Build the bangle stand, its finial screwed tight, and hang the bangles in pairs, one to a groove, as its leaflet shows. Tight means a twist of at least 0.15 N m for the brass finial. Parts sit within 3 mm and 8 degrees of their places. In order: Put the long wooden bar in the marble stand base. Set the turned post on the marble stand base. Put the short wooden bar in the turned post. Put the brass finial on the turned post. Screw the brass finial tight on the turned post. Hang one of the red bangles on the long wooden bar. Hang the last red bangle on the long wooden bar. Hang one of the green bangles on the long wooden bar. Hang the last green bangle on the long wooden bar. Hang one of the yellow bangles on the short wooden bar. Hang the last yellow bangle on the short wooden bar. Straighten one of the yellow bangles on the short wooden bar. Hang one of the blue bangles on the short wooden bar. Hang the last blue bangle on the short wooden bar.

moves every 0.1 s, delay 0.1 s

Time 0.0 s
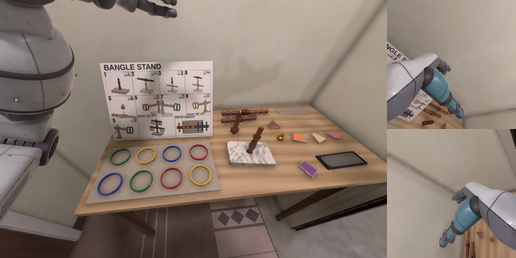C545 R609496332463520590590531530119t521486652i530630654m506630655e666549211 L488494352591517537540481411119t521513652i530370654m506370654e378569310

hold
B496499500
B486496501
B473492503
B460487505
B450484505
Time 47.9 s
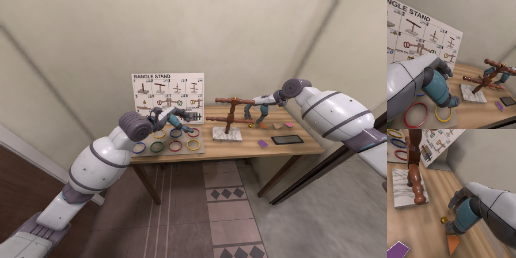C545 R585619399500600500435500576042t521527653i533589654m509589654e638579276 L491601367582557509511500401067t522486653i530398655m506398655e377626264

R500519499
R500515499e500503497
R500511500e500501498
R501509500
R500509500
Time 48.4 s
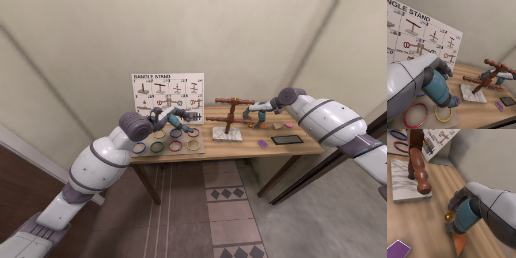C545 R585628399500600500435500576042t521527653i533589654m509589654e637582274 L491601368582557509511500401067t522486653i530398655m506398655e378626264

R500506500
R500503500
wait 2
R500500500
R500499500t500501500i500499500m500499500
Rt500505500i500495500m500496500
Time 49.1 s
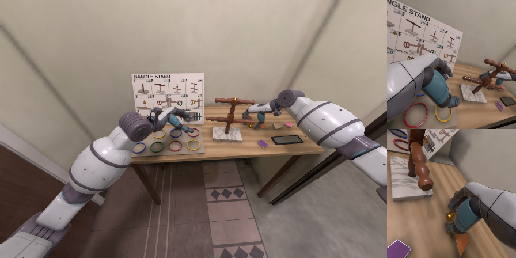C545 R585630399500600500435500576042t521527653i533589654m509589654e637583274 L491601368582557509511500401067t522486653i530398655m506398655e377626264

Rt500508500i500492500m500492500
Rt500510500i500490500m500490500
Rt500510500i500489500m500489500
Rt500509500i500489500m500489500
Rt500496500i500495500m500496500
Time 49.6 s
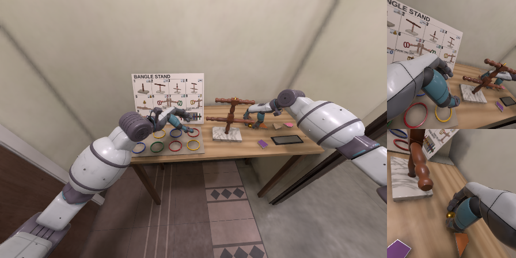C545 R585630399500600500435500576020t522537653i533577655m509578654e637583274 L491601368582557509511500401067t522486653i530398655m506398655e377626264

Rt500501499i500500499m500500499
Rt501507498i500500499m500499499
Rt501514497i500498499m500498499
Ri499496499m500496498
Ri499494498m500494497
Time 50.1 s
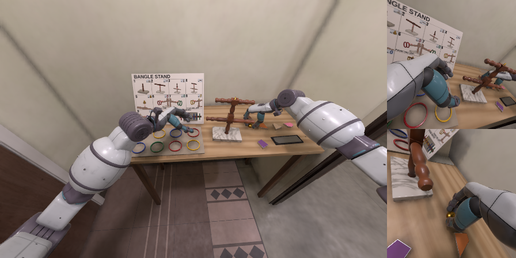C545 R585630399500600500435500576018t522539653i534576655m509577655e637583274 L491601368582557509511500401067t522486653i530398655m506398655e377626264

Rm499493497
Rt501510497
Rt501511497
Rt500507498i499497499m500496499
hold
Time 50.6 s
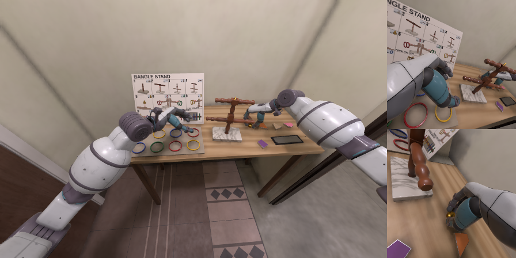C545 R585630399500600500435500576017t522539653i534575654m508576654e637583274 L491601368582557509511500401067t522486653i530398655m506398655e377626264

hold
Lt500501500i500498500
Lt500507501i501491501m500496500
Lt500517501i502486501m501486501
Lt500520500i503478499m502478500
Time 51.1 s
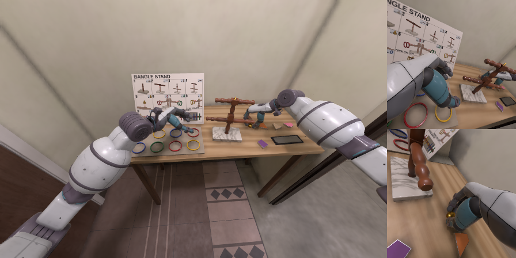C545 R585630399500600500435500576017t521538653i533576654m509576654e637583274 L491601368582557509511500401075t521490654i530393656m506396655e377626264

Lt500520498i503481498m503477500
Lt500513497i502487498m502485499
Lt500507498
hold
hold
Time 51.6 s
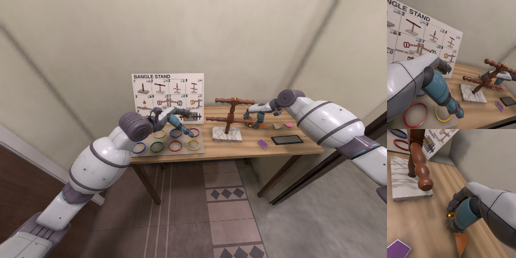C545 R585630399500600500435500576017t521538653i533576654m509576654e637583274 L491601368582557509511500401119t521513652i534370654m509370655e377626264

R500487500 L510511502498502496500t500493501i500503501m500503500
R499474500500499500500 L520523504496504491500t500489501i500507501m500507500
R499463501500497500500t501509498i499496499m500495498 L527532505495505488500t500487501i500510501m500510500
R498457501500496500500 L530536506494506487500t500488500i500510500m500511500
R496452501500494500500i499495499e501480511 L531532507495505488500t500489500i500510499m500511500
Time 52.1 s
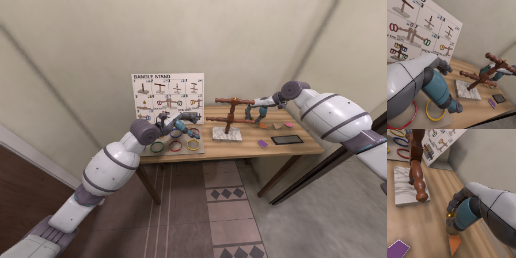C545 R585618399500600500433500574017t521538653i533576654m509576654e638580275 L501611369589546500504493400102t521501653i533379655m509378654e383630262

R493450500500493500500t502511498m500494498e500479513 L531525508496503490500t500489500i500510500m500511500
R488450497500492500500e498481513 L529516508497502494500t500489500i500510500m500511500
R482452494499492501500t502511497e496483513 L527508509499501497500t500489500i500510500m500511500
R477454491499492501500t501511497 L525503510t500489500i500511500m500511500
R474456490499492500500 L526503510t500490500i500511500m500511500
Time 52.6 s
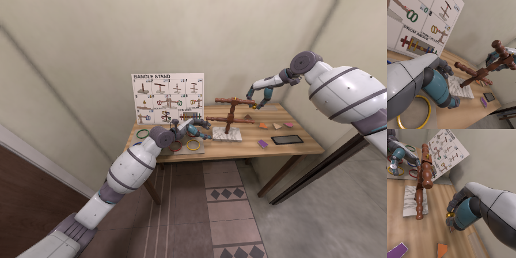C545 R578591398500600500423500564017t522539653i533575655m509576654e637570281 L517620373594534493497488401069t521485653i533395655m509395654e395636265

R472458488500492500500 L525500510t500491500i500511500m500511500
R470459488500493500500 L522500509t500492500i500511500m500511500
R468462486499492500500 L513501505t500492500i500511500m500511500
R465464485499492500500e490486515 Lt500501500i500502500m501500500
R461471484500492500500e490488514 Lt500496499i500503499m500503499
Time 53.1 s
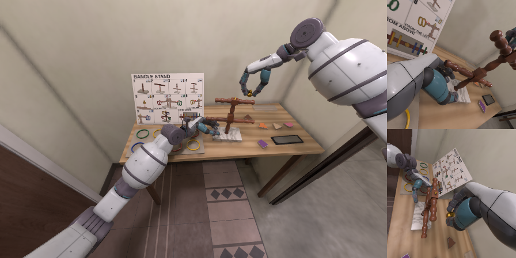C545 R562570390501600500414500552017t522539653i533575655m509576654e633563289 L527620377594534493497488401039t521472653i533412655m509412655e406638270

R460479484500492501500 L499499500t500501500i500502500m500502500
R466492486499494501500 Lt500497500i500505500m500505500
R475500490499496500500 Lt500497500m500504500
R487503495 Lt500496500
R495501498500499501500 Li500502500
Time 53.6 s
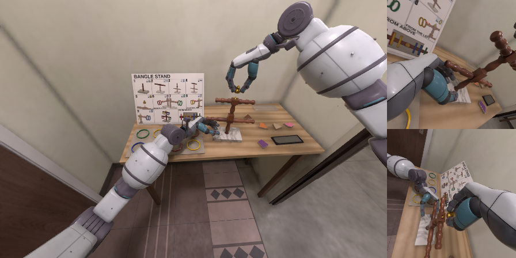C545 R545563383501600500409501542017t522539653i533575655m509576654e628560295 L527620377594534494498488401033t521470653i533416655m509416654e406638270

Lt501488498i500506499m500506499
Lt500499500i501500500m500501500
Lt500496500i500502500m500502500
Lt499505502i500497501m500497501
R500501500 L500501500t500503501
R501505495 L501504499i500498500
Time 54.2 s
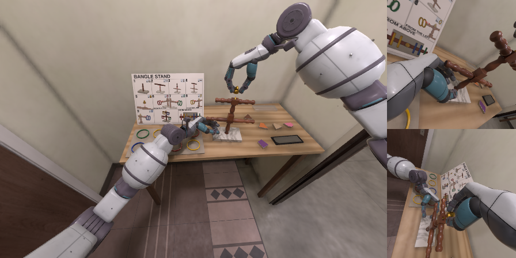C545 R544563383500600500409500541017t522539653i533575655m509576654e628560295 L527620377594534494498488401025t522464653i534419655m509419654e406638270

R501508490 L502507498
R501508492 L502507498
R500506497 L501505499
R500505499 L499505500
R500505500 L499505500
